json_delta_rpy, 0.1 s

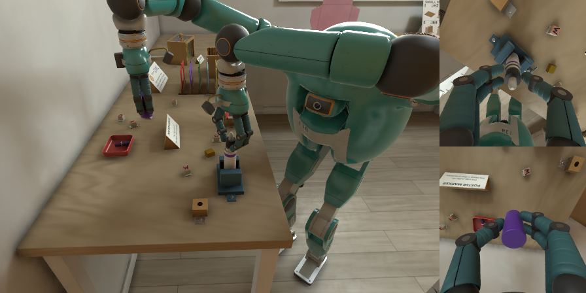R 590 -265 206, 0 0 -100, 49 87 0, 22, tips 0 -20 145, 12 18 146, -12 19 146. L 473 -73 137, 0 0 -100, -5 -100 0, 28, tips 0 23 145, 12 -22 147, -12 -22 147. Base. Camera 867 296 501, -57 -59 -58, -72 69 0

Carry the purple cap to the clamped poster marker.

{"right": {"grip": 0.05}, "left": {"position": {"x": 0.7, "y": -0.1, "z": -0.1}, "rotation": {"roll": 0.0, "pitch": 0.0, "yaw": 12.1}}}
